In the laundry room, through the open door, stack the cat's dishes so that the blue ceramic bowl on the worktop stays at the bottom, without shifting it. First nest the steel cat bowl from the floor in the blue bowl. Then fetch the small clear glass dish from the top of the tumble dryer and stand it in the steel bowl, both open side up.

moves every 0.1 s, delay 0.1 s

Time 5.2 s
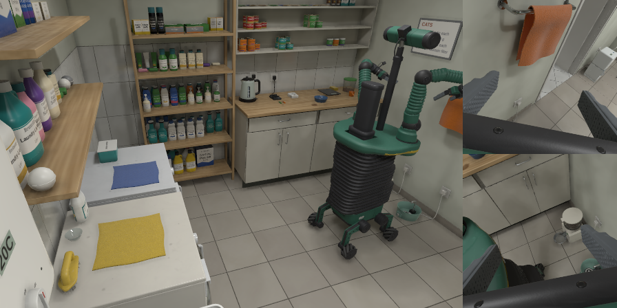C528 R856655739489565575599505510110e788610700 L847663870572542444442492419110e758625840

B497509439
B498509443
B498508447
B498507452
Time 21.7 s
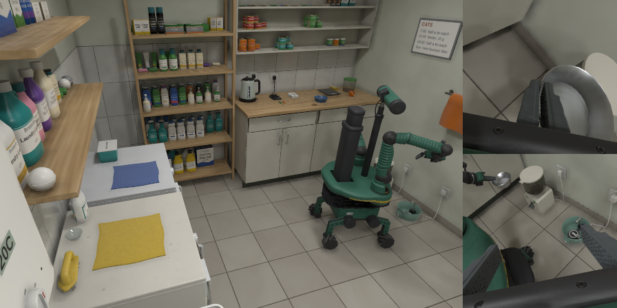C528 R844755711517565574596505474110e765709699 L823852919563565542573468440005e763737860

L500446517500498499500
L500445518500497500500
L501445519500497500500
L501446519500497499500
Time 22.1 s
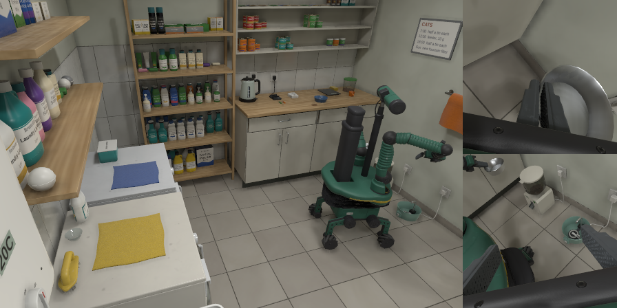C528 R843755711517565574596505474110e765710699 L823829926562565544575468442005e762726848

L500448520500497499500
L500449522500497499500
L500450524500496499500
L500453527500496500500
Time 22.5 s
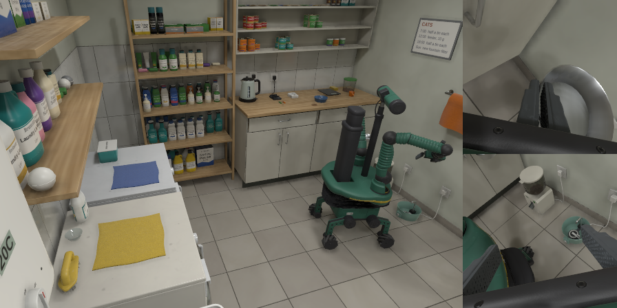C528 R844755711517565574596505474110e764710699 L823808935560565547577468445005e767720840

L500456531500495500500
L500463533501495499500
L500470533501495499500
L499480526501495499500
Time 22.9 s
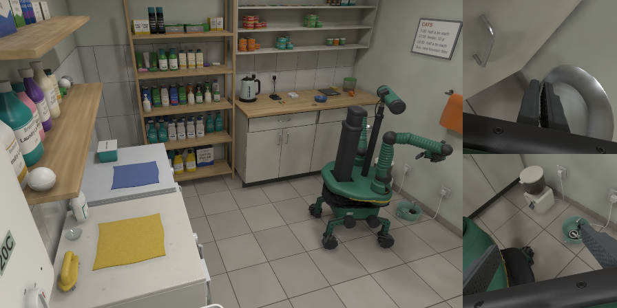C528 R844755711517565574596505474110e764710699 L823790947557565550580468450005e771720840

L500488516
L500494507
hold
hold
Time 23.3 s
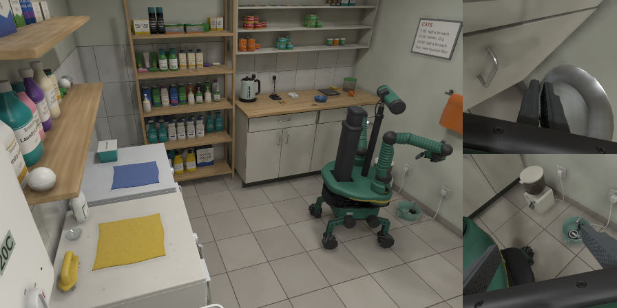C528 R844755711517565574596505474110e765709699 L823785956555564553582468453005e773723844

L499497499
hold
R499497499 L499495499
R499493499e500495500 L500492499e498495501
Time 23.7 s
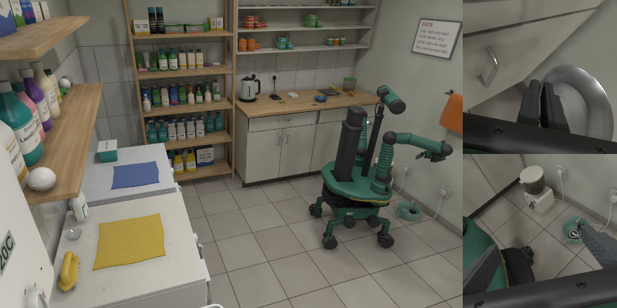C528 R844755711517565574596505474110e765709699 L823785956555564553582468453005e773723844

R499488499e500489500 L500487499e498489501
R500485499e500484500 L499483499e499485501
R500482499e500481500 L500480499e500482501
R499477499e500479500 L500476499e500479500
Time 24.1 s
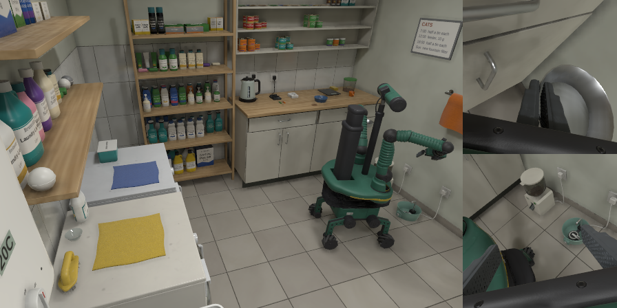C528 R844750711517565574596505474110e765706699 L823780956555564553582468453005e773719844

R499473499e499478500 L500472499e500478500
R499472499e500479500 L499470499e500478499
R499475499e500479500 L499473499e500479500
R500478499e500479500 L500477499e500479501
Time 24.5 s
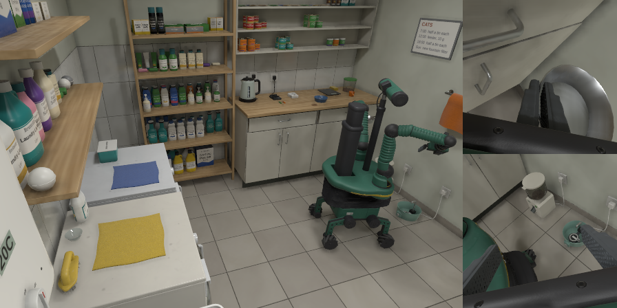C528 R843739711517565574596505473110e765697699 L823769956555564553582468453005e773710844

R500478499e500479500 L500478499e500479501
R499478499e500479500 L499477499e500479501
R499477499e500479501 L499476499e500479500
R499478499e500479500 L499476499e500479501
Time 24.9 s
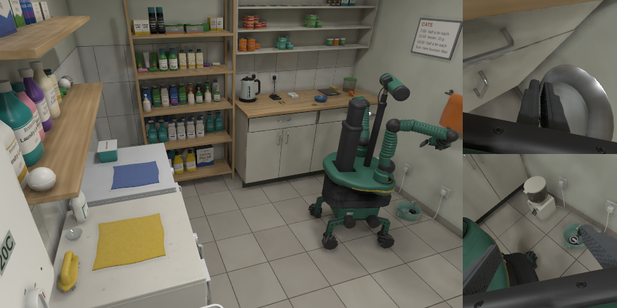C528 R843730711517565574596505474110e765688699 L823760956555564553582468453005e773701844

R500478499e500479500 L500476499e500479501
R499479499e500479500 L500477499e499479501
R499479499e499479500 L499478499e499479501
R499478499e499479500 L499477499e500479501
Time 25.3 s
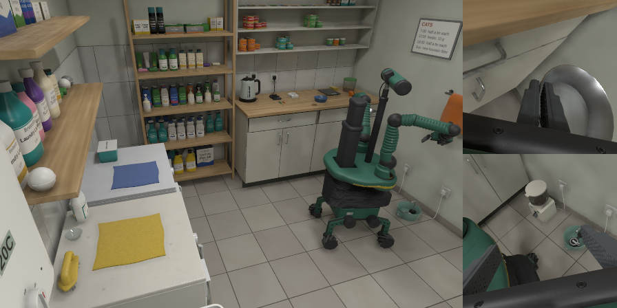C528 R843721711517565574596505474110e765678699 L823751956555564553582468453005e773692844

R499478499e500479500 L499476499e500479501
R500477499e500479500 L500476499e500479500
R500478499e500479500 L499477499e500479501
R499477499e500479500 L499476499e500479501
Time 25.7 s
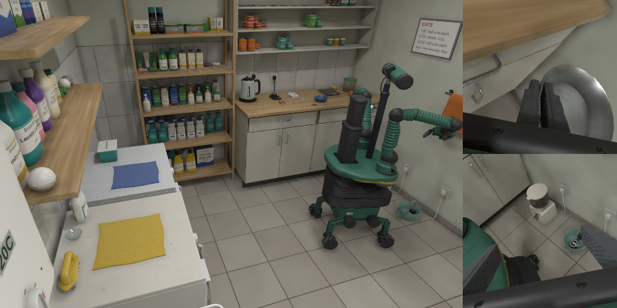C528 R844712711517565574596505474110e765669699 L823742956555564553582468453005e773683844

R499479499e499479500 L500477499e500479501
R499478499e500479500 L500477499e500479501
R499478499e500479500 L499477499e500479501
R499478499e500479500 L499477499e499479501
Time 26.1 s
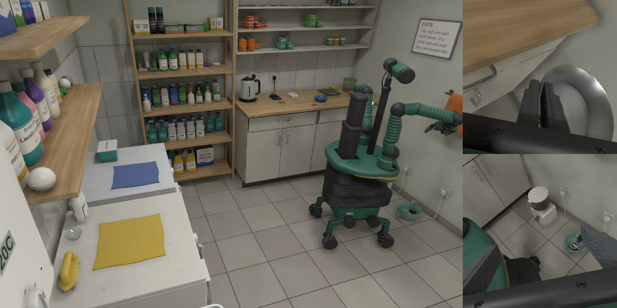C528 R844703711517565574596505474110e765660699 L823733956555564553582468453005e773674844

R499478499e500479500 L499476499e499479500
R499477498e500479500 L499476499e500479500
R500478499e500479500 L500476499e500479500
R500478499e500479500 L500477499e500479501
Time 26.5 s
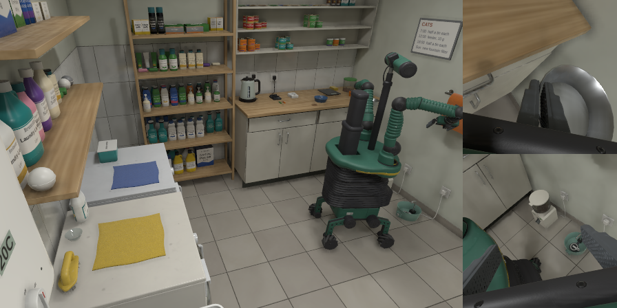C528 R843694711517565574596505474110e765651699 L823724956555564553582468453005e773665844

R499478499e500479500 L499477499e500479501
R499479499e500479500 L499477499e500479500
R499481499e500479500 L499479498e499479501
R499484498e500480500 L499483498e499481502
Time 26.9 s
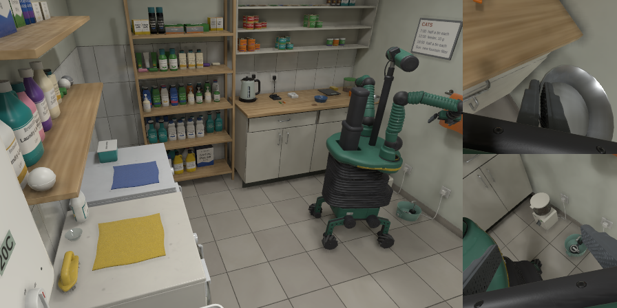C528 R844685711517565574596505474110e765642699 L823715956555564553582468453006e773656844

R499489498e500486500 L499488499e499487502
R499494499e499493500 L499492499e500494501
Le500499500
L500496499
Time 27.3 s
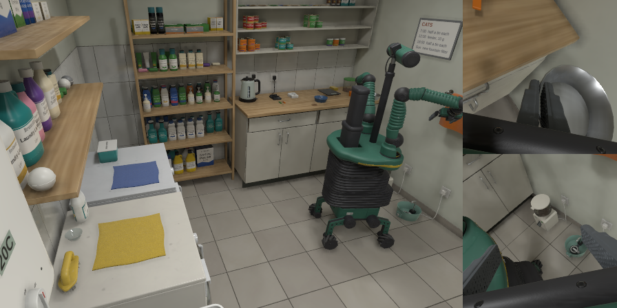C528 R843682711517565574596505474110e765636699 L823712956555564553582468453005e773650844

L500497499
hold
hold
B497501502
B488506512
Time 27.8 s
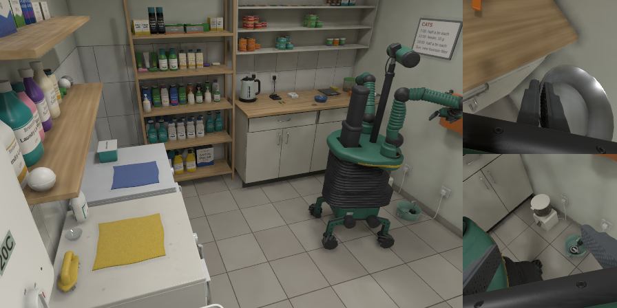C528 R844682711517565574596505474110e764636699 L823712956555564553582468453006e773650844

B475513525
L494498501499500499500 B463519537
B454522545
B449524550
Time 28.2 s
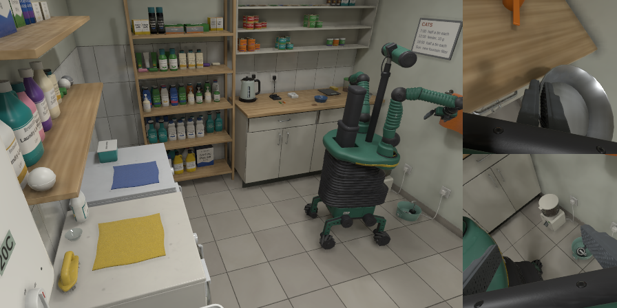C528 R837682720511565575598505480110e758636704 L799711963551564557586468460006e756650849

B450524550
B455521545
B464516536
L503495496 B476511524
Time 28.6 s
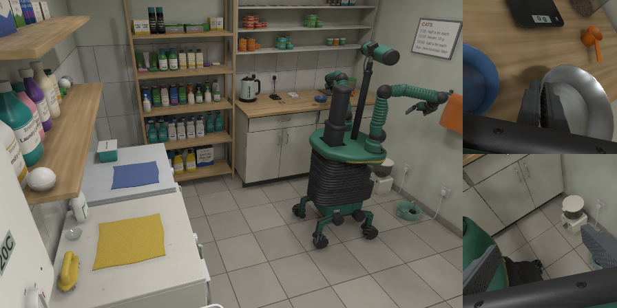C528 R816681743501565576600505495110e742636714 L744712977543565563590467472005e720650857

B489505511
hold
hold
hold
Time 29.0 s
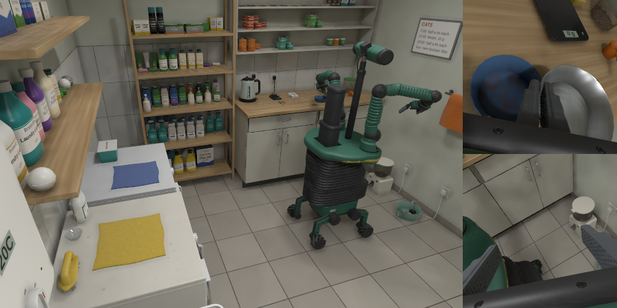C528 R811682747498565576600505499110e738636716 L728711978540564565591467476006e709649857

hold
hold
hold
hold
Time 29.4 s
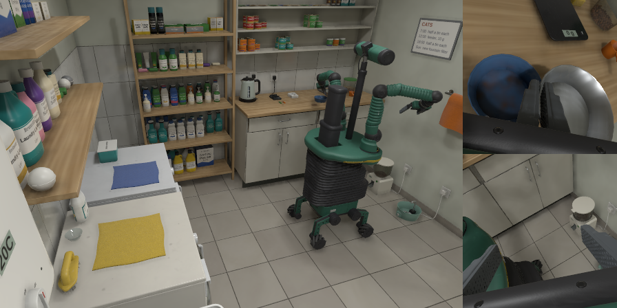C528 R811682747498565576600505499110e738636716 L729712978540565565592467476005e709650858

hold
hold
L490498504
L481499510
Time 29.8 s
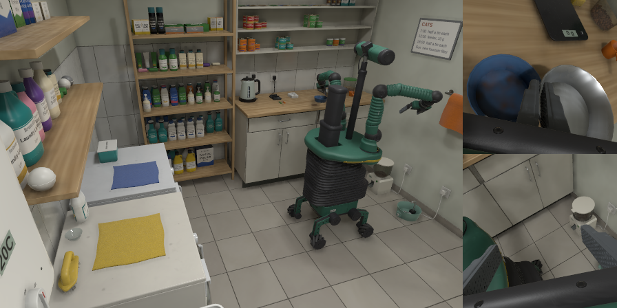C528 R811682747498565576600505499110e738636716 L729712979540565565592468476005e709650858

L473501515
L470503517
L471507516
L474510514
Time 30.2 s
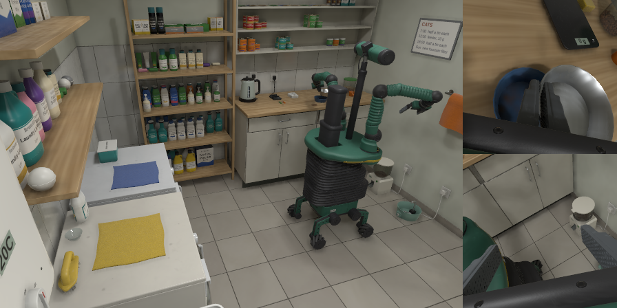C528 R811682747497565576600505499110e738636716 L718713986540565565592467476005e705655864

L481512511
L486513507
L492514503
L497513500
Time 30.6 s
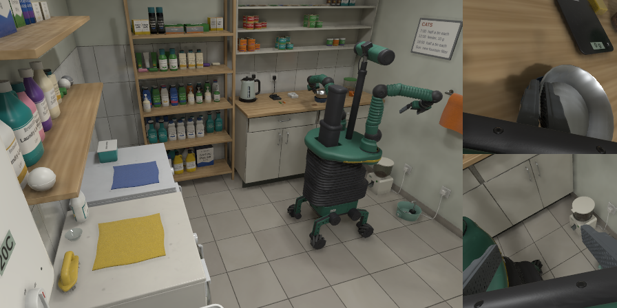C528 R811682747498565576600505499110e738636716 L710720990540565565592468476006e701662870

L499512499
L499509499
L499506499500501500500
L500503498
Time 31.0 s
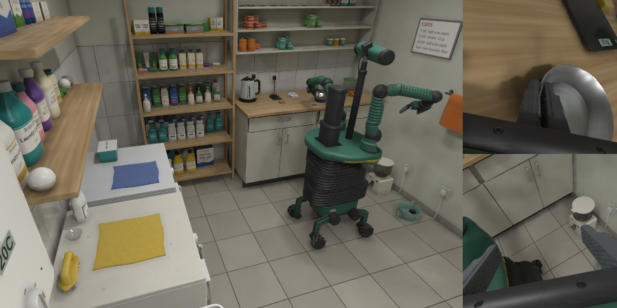C528 R811682747498565576600505499110e738636716 L709726991540565565592468476006e699664871

hold
hold
hold
hold
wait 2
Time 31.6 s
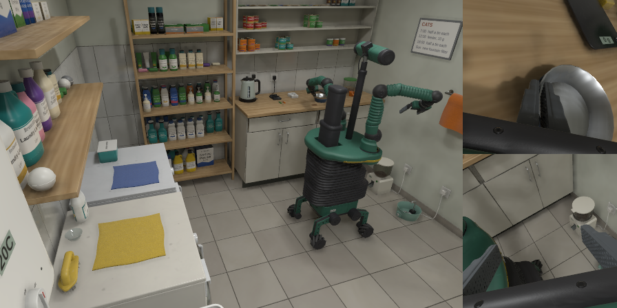C528 R811682747498565576600505499110e738636716 L710726990540565565591468476006e699664872

hold
L499498499500500500518
hold
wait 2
L499495497
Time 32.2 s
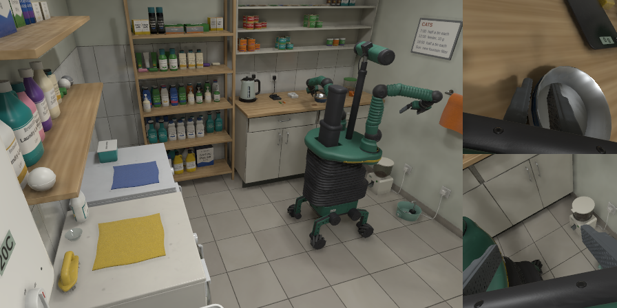C528 R811682747498565576600505499110e738636716 L709726990540565565591468476024e699664872

L497488494
L493481490500499500506
L490475486501499501500
L487474481502499503524
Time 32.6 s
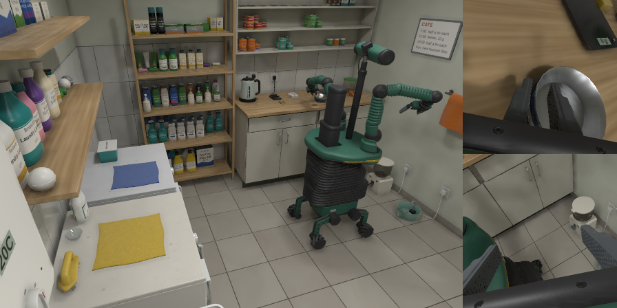C528 R811682747498565576600505499110e738636716 L708723989540565565592468476026e699662870

L483475476502499505500
L479477471503498507535
L477478467504497509500
L475480465505496510537
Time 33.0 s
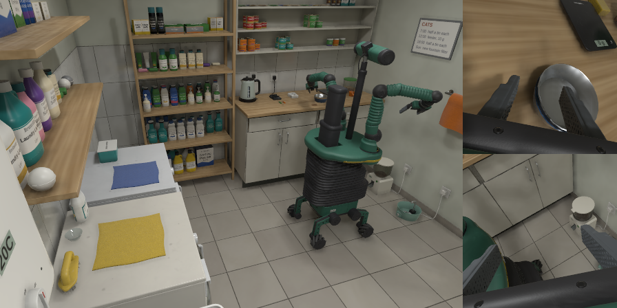C528 R811682747498565576600505499110e738636716 L701713979534565568594475477064e700652859

L475482464505496511500
L476485465504496511517
L478487468503497510500
L482491474503498507500
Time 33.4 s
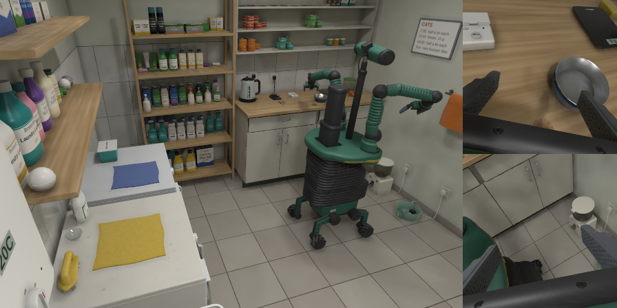C528 R811682747498565576600505499110e738636716 L691706965520563575598491482109e704642843

L487494482502499505500
L493497491501499503500
L497498496
hold
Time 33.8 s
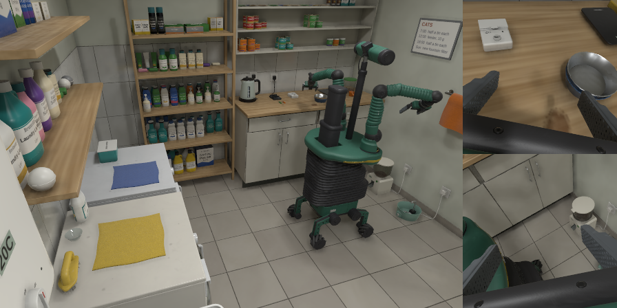C528 R811682747498565576600505499110e738636716 L685703957513561578599500484109e706639835

hold
hold
B498500501
B493499506
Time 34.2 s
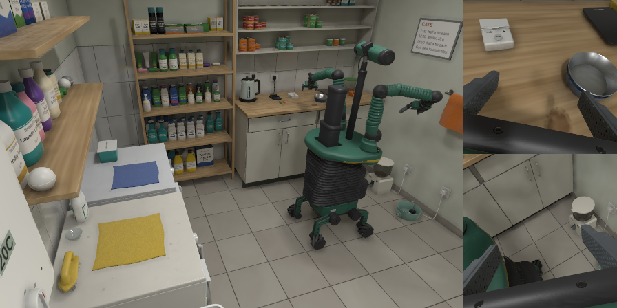C528 R811682747498565576600505499110e738636716 L685703957513562578599500484109e706639835

B486496512
B479494518
B472492524
B465491530
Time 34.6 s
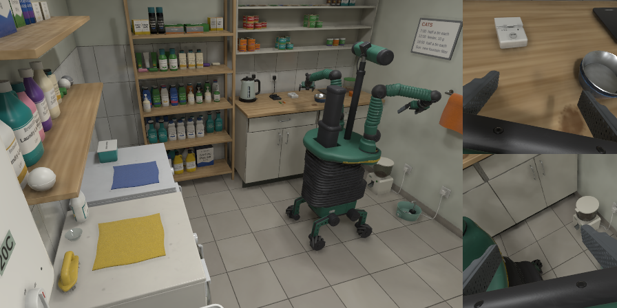C528 R807682748495565576600505503110e734636713 L674704953510562578599500487109e699639831

B458489535
B452487540
B447485544
B443484548
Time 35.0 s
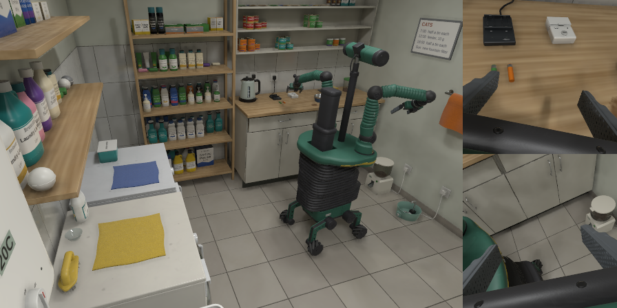C528 R793682747487565575599505513110e724636705 L639703937502562579600500498109e676639819

B440482552
L500498498 B437481554
B434480556
B432480558
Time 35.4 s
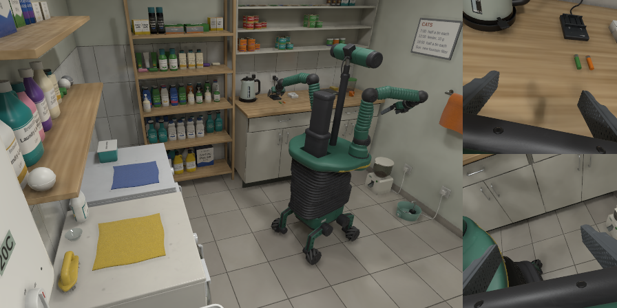C528 R772682743476565572596505528110e711636691 L591703907490562578599500513109e646639796

B432480558
B432480558
B433480557
B434481556
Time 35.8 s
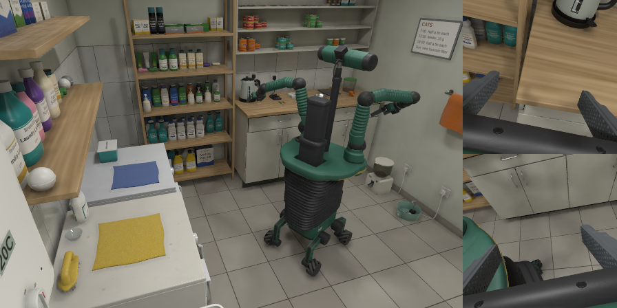C528 R749682734463565567589505544110e699636673 L542703864476562575595500530109e616639765

B437482554
B440483551
B445484547
B449485543
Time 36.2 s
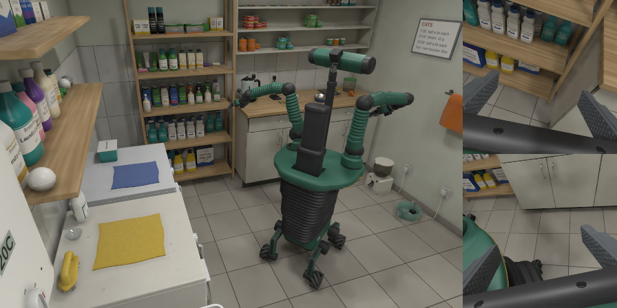C528 R730681723453565560581505559110e690636654 L504703817464562570589499546109e594639731

B454487539
B460489534
B467491528
B474493522
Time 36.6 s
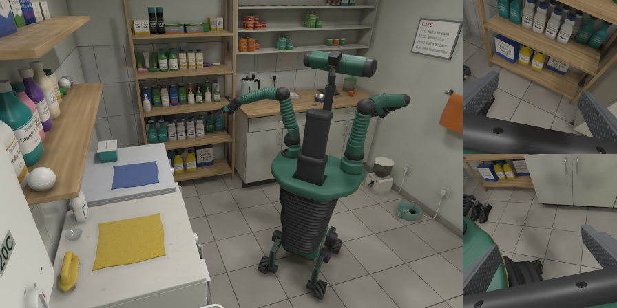C528 R717681712446565554573505568110e686636640 L482703779456562565583499556109e581639705

B481495516
B488497510
B495499505
B496502506
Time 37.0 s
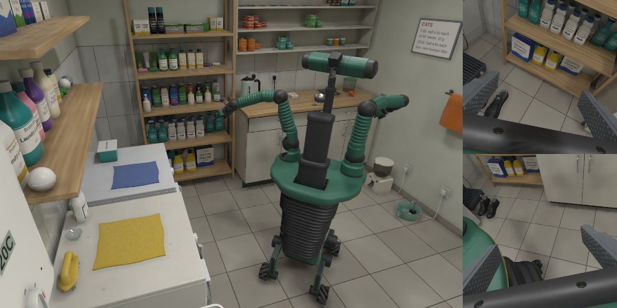C528 R712681707443565551570505572110e684636633 L474703761453562563580499560109e576639693

B490507513
B482512523
B475516533
B469520542
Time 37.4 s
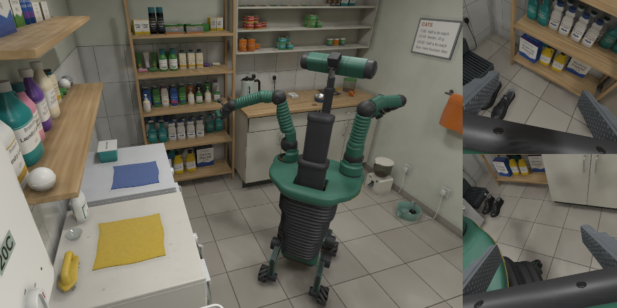C528 R707682709441565548567505574110e681636632 L466703752450562561577500564109e570639687

B462524550
B456527558
B451530564
B447532569
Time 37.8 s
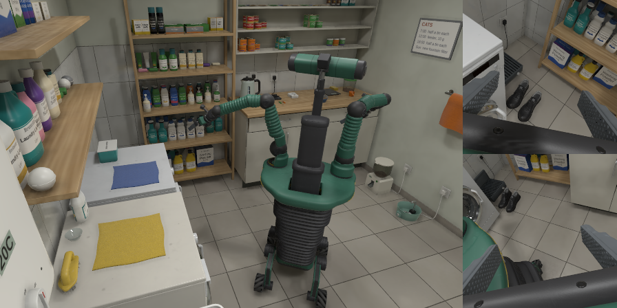C528 R681682708435565539555505584110e667636629 L436703716441562552567500574109e550639667

B443533574
B441534577
B440535578
B440535578
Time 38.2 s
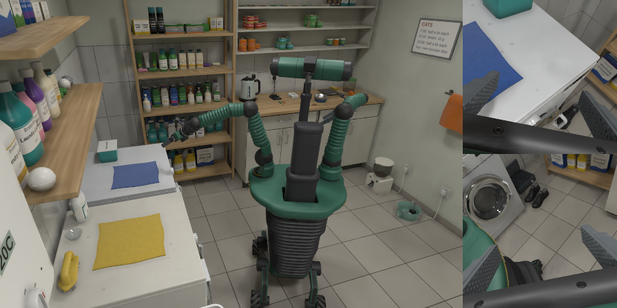C528 R643682699428565523535505594110e648636619 L403704653432562538549500587109e525639631

B441535577
B443534575
B445532571
B449530566
